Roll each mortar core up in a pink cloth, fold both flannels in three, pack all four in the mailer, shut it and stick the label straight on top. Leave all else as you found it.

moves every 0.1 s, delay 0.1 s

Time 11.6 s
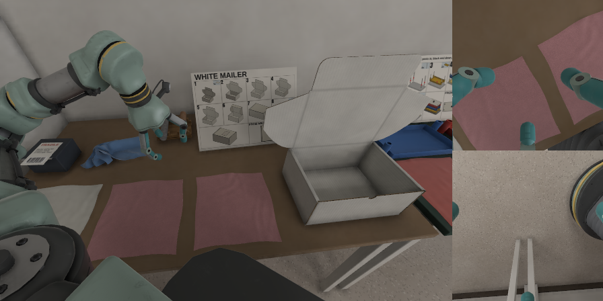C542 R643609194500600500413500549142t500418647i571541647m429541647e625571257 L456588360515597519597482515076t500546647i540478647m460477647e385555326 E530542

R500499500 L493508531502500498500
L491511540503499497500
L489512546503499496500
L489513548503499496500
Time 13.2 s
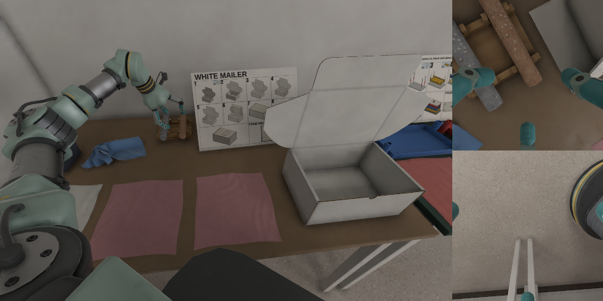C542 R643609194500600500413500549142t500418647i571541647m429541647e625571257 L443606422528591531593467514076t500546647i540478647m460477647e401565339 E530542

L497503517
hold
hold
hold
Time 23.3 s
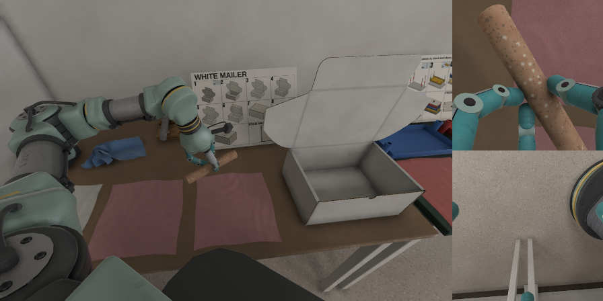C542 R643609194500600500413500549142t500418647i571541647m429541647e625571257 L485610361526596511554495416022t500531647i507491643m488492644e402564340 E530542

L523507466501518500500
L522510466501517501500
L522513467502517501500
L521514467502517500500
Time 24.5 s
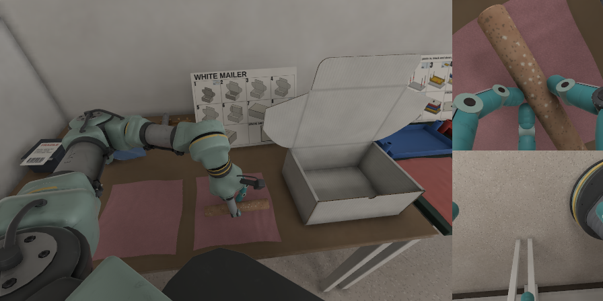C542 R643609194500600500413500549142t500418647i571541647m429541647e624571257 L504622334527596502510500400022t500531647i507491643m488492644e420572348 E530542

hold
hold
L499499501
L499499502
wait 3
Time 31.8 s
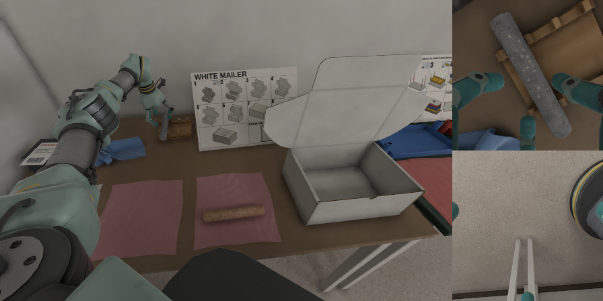C542 R643609194500600500413500549142t500418647i571541647m429541647e625571257 L426617436501597526599495515056t500536647i531482646m469482647e420562349 E530542

hold
hold
L501501499
L501505499
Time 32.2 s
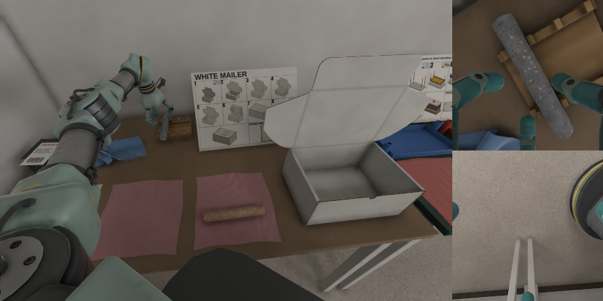C542 R643609194500600500413500550142t500418647i571541647m429541647e625571257 L426617436501596526599495515056t500536647i531482646m469482647e421562350 E530542

L500509499
L499512500
L499514500
L500515500
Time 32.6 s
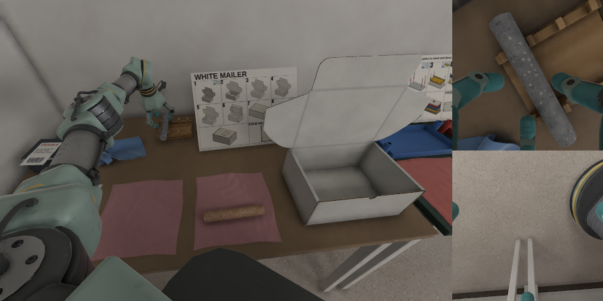C542 R643609194500600500413500549142t500418647i571541647m429541647e625571257 L426620437501596526599495515056t500536647i531482646m469482647e422563350 E530542

L500514500
L500513501
L500511500
L500509499
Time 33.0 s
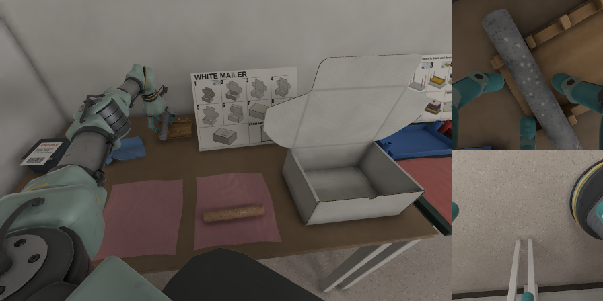C542 R643609194500600500413500549142t500418647i571541647m429541647e625571257 L425626438501596526599495515056t500536647i531482646m469482647e426565351 E530542

hold
L500501498
hold
hold
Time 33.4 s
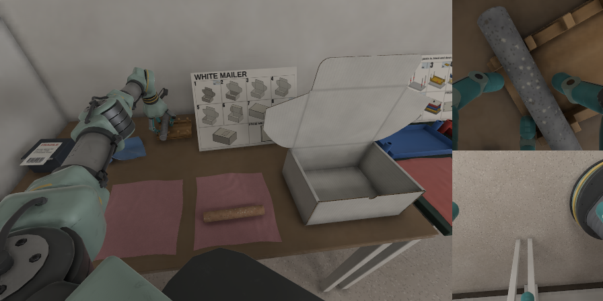C542 R643609194500600500413500549142t500418647i571541647m429541647e625571257 L425628438501596526599495515056t500536647i531482646m469482647e428566352 E530542

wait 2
Lt500496500i497502500m504502500
Lt500495500i496502500m505503500
Lt500495500i496502500m505503500
Lt500495500i496502500m505503500
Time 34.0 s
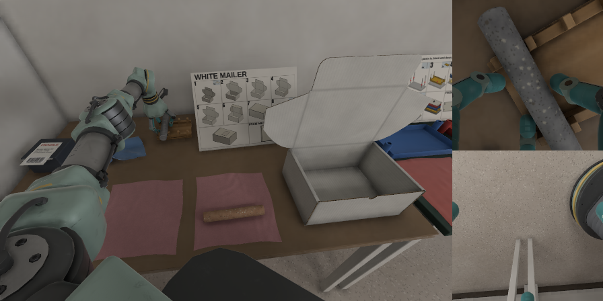C542 R643609194500600500413500549142t500418647i571541647m429541647e625571257 L425628438501596526599495515050t500533647i529483646m472484647e428566352 E530542

Lt500495500i496502500m505503500
Lt500500499i496502500m505503500
Lt500501500i496502501m505503500
Li496502500m500500499
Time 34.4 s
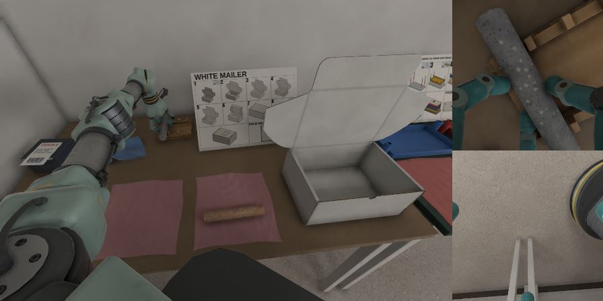C542 R643609194500600500413500549142t500418647i571541647m429541647e625571257 L426628438501596527599495515040t500529647i524486646m477487647e428566352 E530542

Li496503500
Li495503500
Li499501500m500501500
Lt500492497i493505496m508505497
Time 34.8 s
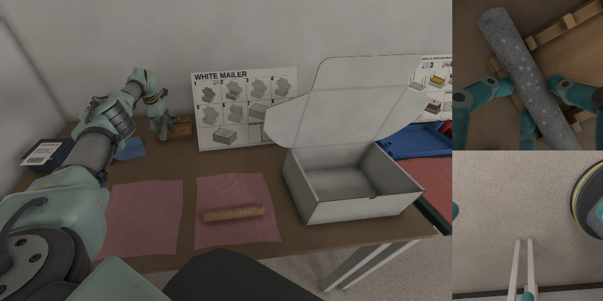C542 R643609194500600500413500549142t500418647i571541647m429541647e625571257 L425628438501596527599495515038t500531647i521488647m478487646e428566352 E530542

Lt500486495i486509492m516509493
Lt500482493i481512489m520511490
Lt500482493i486511492m515511492
Lt500481493i492511495m508511495
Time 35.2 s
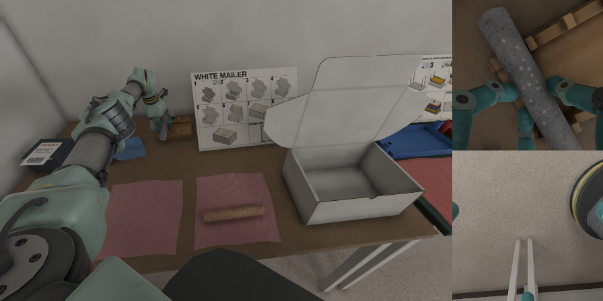C542 R643609194500600500413500549142t500418647i571541647m429541647e625571257 L425628438501596527599495515026t500529646i512490643m487489643e428566352 E530542

Li495511496m503511496
Lt500482493i496512496m503512496
hold
Li497513496m503513496
hold
Li498514496m502514496
L500496497
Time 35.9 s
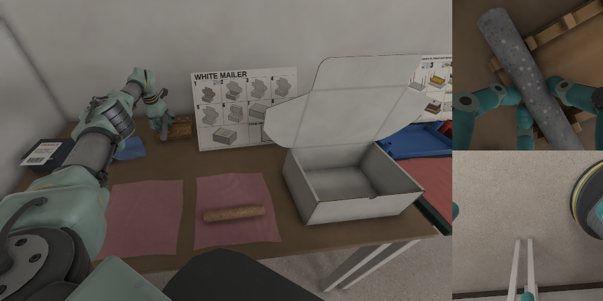C542 R643609194500600500413500549142t500418647i571541647m429541647e625571257 L425628438501596527599495515023t500530646i510490643m489490643e428566352 E530542

L500493497
L500489497i499513496m500514496
L501485496i500514496
L501483495t500480492i501514497m500514496
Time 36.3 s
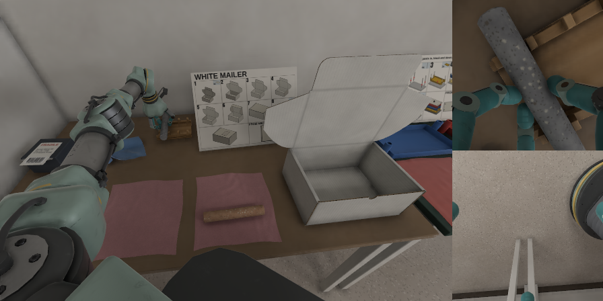C542 R643609194500600500413500549142t500418647i571541647m429541647e625571257 L425627438501596526599495515023t500531647i510491643m489491643e427566351 E530542

L501481493
L500480491
L501479487
L502478481500498500500
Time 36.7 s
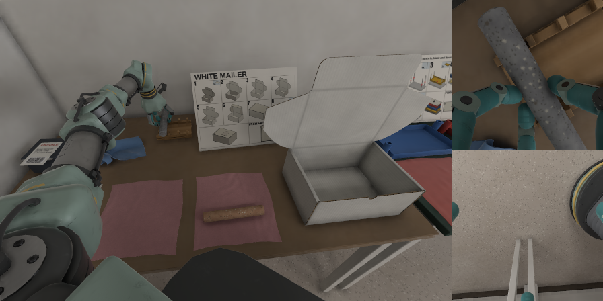C542 R643609194500600500413500549142t500418647i571541647m429541647e625571257 L426621436501596527599495515023t500531647i510491643m489492643e422564350 E530542

L503478472500496500500i502513497m499513497
L503480465499494500500
L503483460499493500500
L504486458499492500500
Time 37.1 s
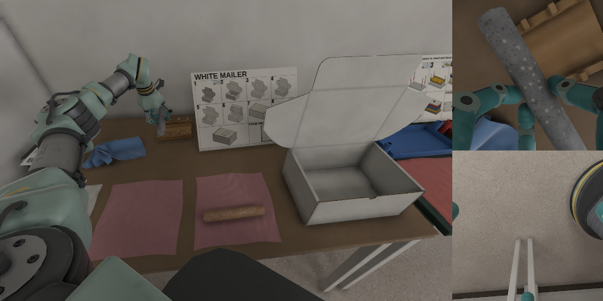C542 R643609194500600500413500549142t500418647i571541647m429541647e625571257 L426614428499596527598495519023t500531647i510491643m488492643e409562344 E530542

L504489458499492501500
L504492456499490501500
L504495453499486501500
L503497451499483501500
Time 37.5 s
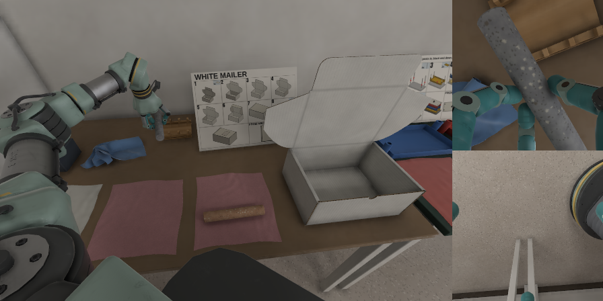C542 R643609194500600500413500549142t500418647i571541647m429541647e625571257 L428611414496596526596497529023t500531647i510491643m488492643e397561337 E530542

L503498453498482502500
L503498457498481502500
L503499461498481502500
L502499464498481502500
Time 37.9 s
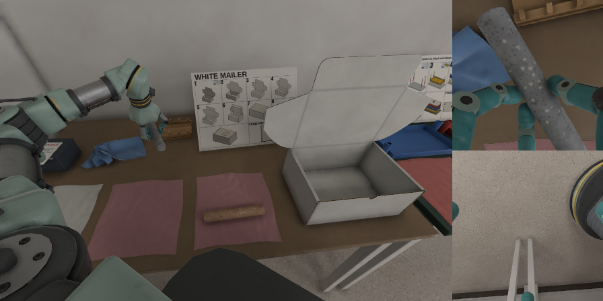C542 R643609194500600500413500549142t500418647i571541647m429541647e625571257 L429611398488597523588499548023t500531647i510491643m488492643e390560331 E530542

L502499466497481502500
L502499467497481502500
L502499468497481502500t500479491i502513498
L502499468498481502500
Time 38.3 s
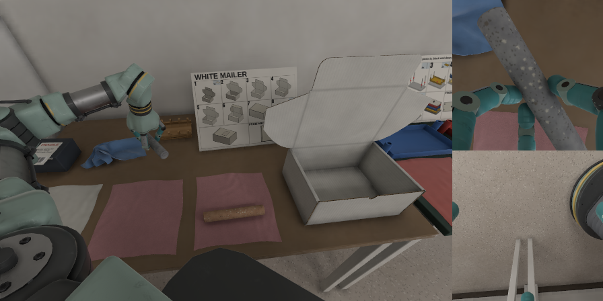C542 R643609194500600500413500549142t500418647i571541647m429541647e625571257 L429611386481597517574503567023t500531647i510491643m488492643e388559329 E530542

L501499469498481502500
L501500468497481501500
L501500468497480501500
L502500467497480501500
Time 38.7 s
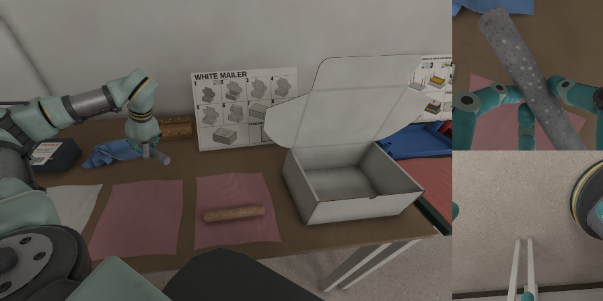C542 R643609194500600500413500549142t500418647i571541647m429541647e625571257 L430611375476597509556506582023t500531646i510491644m488492643e387559328 E530542

L502500466498481502500
L502500465498481502500
L502500463498481501500
L502501460498481501500
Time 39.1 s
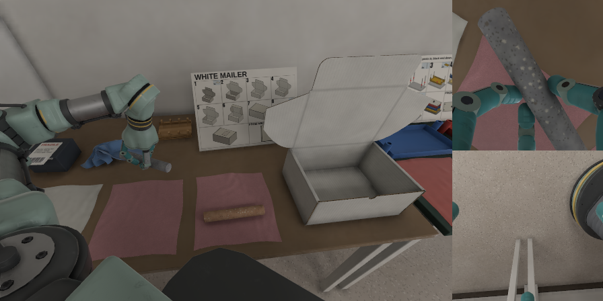C542 R643609194500600500413500549142t500418647i571541647m429541647e625571257 L430612363473596501535509593023t500531646i510491644m488492643e386559327 E530542

L502502456498482501500
L502503454498483501500
L502505455498485500500
L502508458498487500500
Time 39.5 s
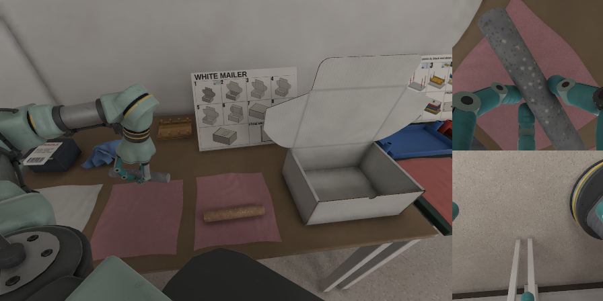C542 R643609194500600500413500549142t500418647i571541647m429541647e625571257 L431613348473596492513511598023t500531646i510491644m488492643e383559324 E530542

L502512460499489500500
L502514462499491500500
L502515462499491499500
L502514466499492499500
